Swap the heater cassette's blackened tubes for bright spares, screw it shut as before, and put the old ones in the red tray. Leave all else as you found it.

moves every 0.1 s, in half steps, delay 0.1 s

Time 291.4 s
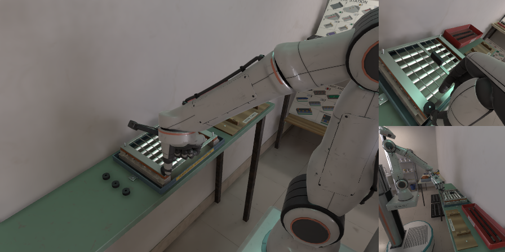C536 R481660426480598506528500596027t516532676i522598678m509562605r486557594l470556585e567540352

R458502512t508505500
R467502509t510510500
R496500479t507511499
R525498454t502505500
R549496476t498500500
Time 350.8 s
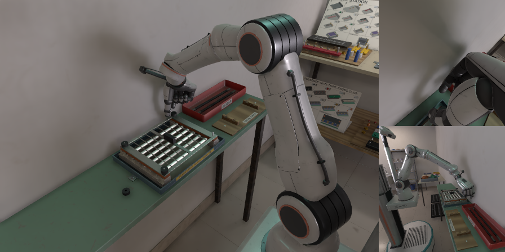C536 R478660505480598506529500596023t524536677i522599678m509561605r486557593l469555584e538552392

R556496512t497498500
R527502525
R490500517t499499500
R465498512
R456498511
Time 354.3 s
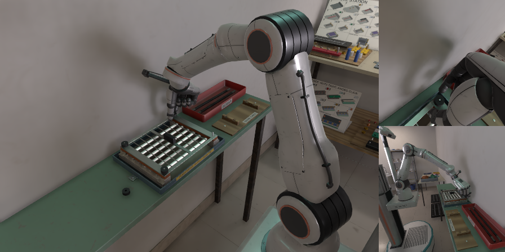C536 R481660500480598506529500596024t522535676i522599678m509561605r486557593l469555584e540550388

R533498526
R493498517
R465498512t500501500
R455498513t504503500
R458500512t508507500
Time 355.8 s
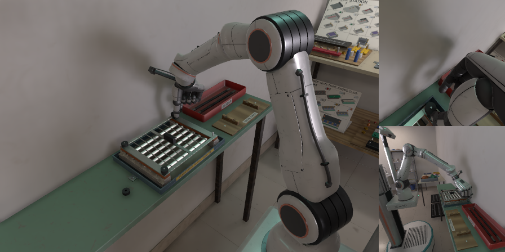C536 R484660505480598506528500596029t514530677i522599678m509561605r486557593l469555584e541551391

R465498508t511511500
R495498476t507512499
R524496451t502505499
R548496473t499501500
R556498512t497498500
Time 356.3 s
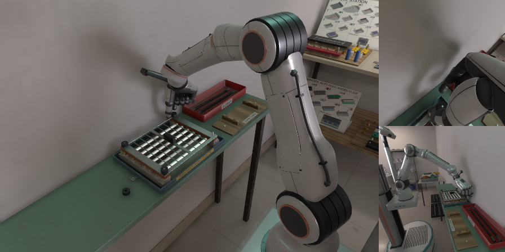C536 R480660502480598506529500596021t525538676i522599678m509561605r486557593l469555584e539551389

R529500526t497497500
R492500518
R465498512t500501500
R456498511t504503500
R458500512t508507500
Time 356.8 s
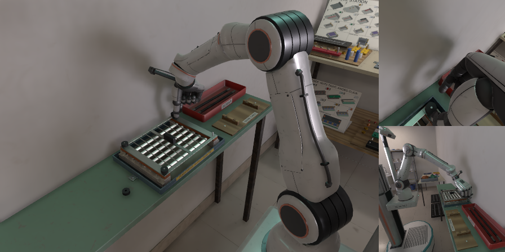C536 R484660505480598505528500596030t515529676i522599678m509561605r486557593l469555584e540551391

R467498509t509511499
R494498478t506512499
R523498453t502505499
R548496473t499499500
R556498512t498497500
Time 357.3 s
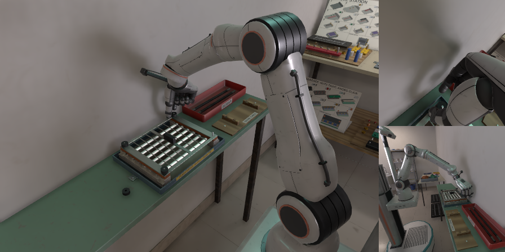C536 R480660502480598506529500596020t524538676i522599678m509561605r486557593l469555584e539551390

R530500524t498497501
R493500517t498500500
R465498512
R455498513t504503500
R458500512
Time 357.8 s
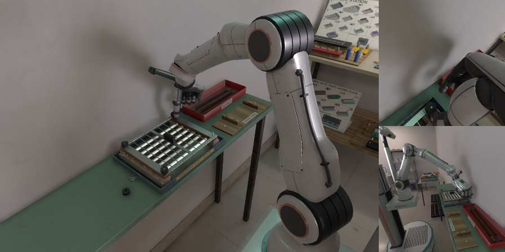C536 R484660505480598506528500596029t514529677i522599678m509561605r486557593l469555584e540551391

R466498506t510512500
R494498478t506512499
R523498453t503507499
R548496473t499500500
R555498514t498497500
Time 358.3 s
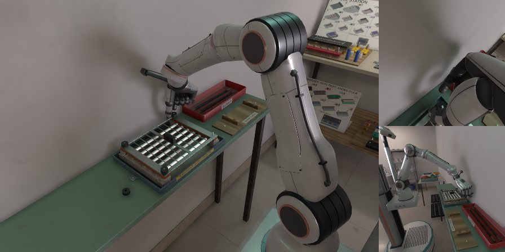C536 R480660502480598506529500596020t524538676i522599678m509561605r486557593l469555584e539551389

R529502526t498496500
R492500518t498500500
R465498512
R455498513t503504500
R456500511t509507500
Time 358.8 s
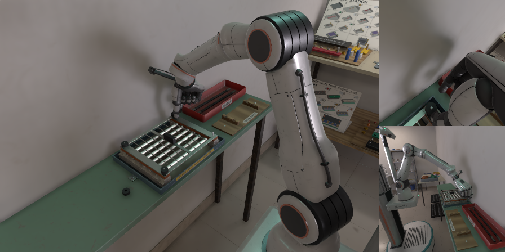C536 R484660505480598505528501596030t514529677i522599678m509561605r486557593l469555584e540551391

R468500507t510512499
R496500479t507512498
R523500453t502505499
R548496473
R556496512t498497501
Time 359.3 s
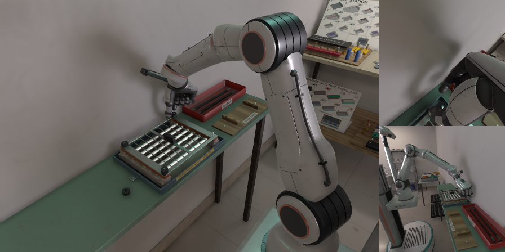C536 R480660502480598506529500596020t525539676i522599678m509561605r486557593l469555584e539551390

R529500526t498497501
R492500518t498499500
R465500512
R455500513t504504500
R455500513t509506500
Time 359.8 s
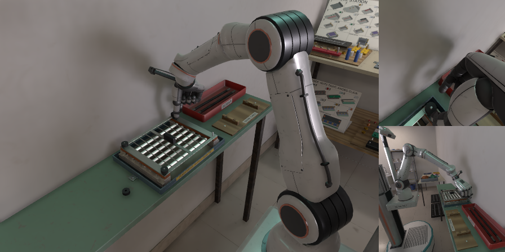C536 R484660505480598505528500596029t513530677i522599678m509561605r486557593l469555584e541551391

R464500507t512511500
R491498481t511514499
R519500451
R520498458t502503499
R507498483t498499500
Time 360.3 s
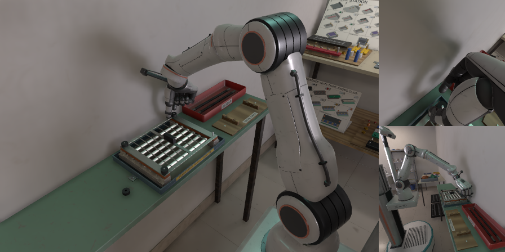C536 R480660502480598506529500596020t525538676i522599678m509561605r486557593l469555584e539551390

Rt497496500
Rt497496501
R506496501t498497500
R530496513
R549494527
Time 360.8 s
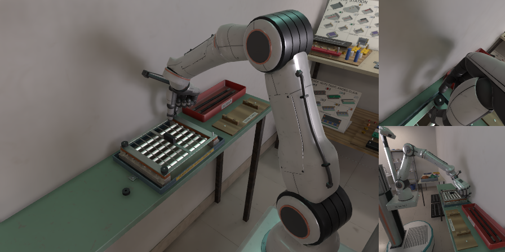C536 R481660500480598506529500596023t522535677i522599678m509561605r486557593l469555584e540550388

R531496525
R493498517500500500500
R466500510t500501500
R456498511
R454500510t510503501
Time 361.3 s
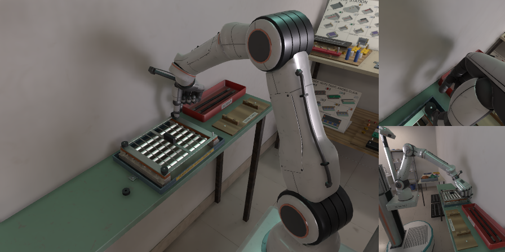C536 R485660505480598505528501596026t513533676i522599678m509561605r486557593l469555584e541551391

R459500506t517505502
R483498481t521511501
R517500455t510510499
R523496458t501502499
Rt496498500
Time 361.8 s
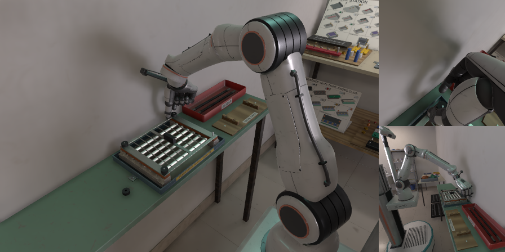C536 R480660502480598506528500596022t527537677i522599678m509561605r486557593l469555584e539551390

R499500497t495497500
Rt496498500
R501496498t498499500
R501484498
R500472496
